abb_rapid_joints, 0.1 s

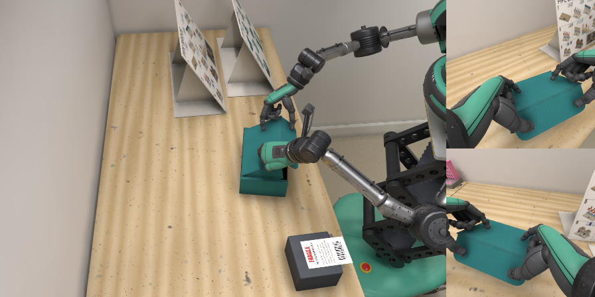R joints 61 16 -61 90 46 -67 65, 527 109 132, -19 47 -86, 98 14 -14, 49, tips 15 3 125, 15 91 126, 6 43 74, -10 40 66, -22 39 60. L joints 21 44 -8 109 60 -74 37, 513 232 131, -8 -52 -85, -99 -8 14, 50, tips 15 -1 125, 15 -88 126, 6 -43 74, -10 -40 66, -21 -39 60. Torso joints 270. Base. Camera 499 1038 1001, 14 -67 -73, -97 -23 2
T_ROB_R: MoveAbsJ [60.7,16.3,-60.8,90.3,45.7,-66.7,64.7], vmax, fine, tool0;
T_ROB_R: g_MoveTo 48.8;
T_ROB_R: Set_thumb [15.2,3.2,124.9];
T_ROB_R: Set_index [15.4,91.1,125.5];
T_ROB_R: Set_middle [6.0,43.0,74.1];
T_ROB_R: Set_ring [-9.6,40.1,65.5];
T_ROB_R: Set_little [-21.6,39.3,59.8];
T_ROB_L: MoveAbsJ [21.4,44.3,-7.7,108.5,59.7,-73.6,37.5], vmax, fine, tool0;
T_ROB_L: g_MoveTo 49.9;
T_ROB_L: Set_thumb [15.4,-0.7,124.7];
T_ROB_L: Set_index [15.4,-88.0,126.0];
T_ROB_L: Set_middle [5.8,-43.2,74.4];
T_ROB_L: Set_ring [-9.7,-39.9,66.2];
T_ROB_L: Set_little [-21.5,-39.2,59.6];
Set_torso [269.8];
Set_base [0.0,0.0,0.0];

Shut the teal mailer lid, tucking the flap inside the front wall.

T_ROB_R: MoveAbsJ [60.0,17.4,-62.3,92.0,42.1,-63.5,65.4], vmax, fine, tool0;
T_ROB_R: g_MoveTo 40.7;
T_ROB_R: Set_thumb [15.2,10.2,124.9];
T_ROB_R: Set_index [15.4,82.1,125.5];
T_ROB_R: Set_middle [6.0,44.0,73.1];
T_ROB_R: Set_ring [-9.6,40.2,65.0];
T_ROB_R: Set_little [-20.6,39.3,58.8];
T_ROB_L: MoveAbsJ [18.5,44.2,-7.0,110.1,57.2,-69.5,36.3], vmax, fine, tool0;
T_ROB_L: g_MoveTo 49.6;
T_ROB_L: Set_thumb [15.4,3.3,124.7];
T_ROB_L: Set_index [15.4,-86.0,126.0];
T_ROB_L: Set_middle [5.8,-43.1,74.4];
T_ROB_L: Set_ring [-9.8,-40.6,65.6];
T_ROB_L: Set_little [-21.1,-39.2,58.9];
Set_base [0.0,-0.1,0.0];
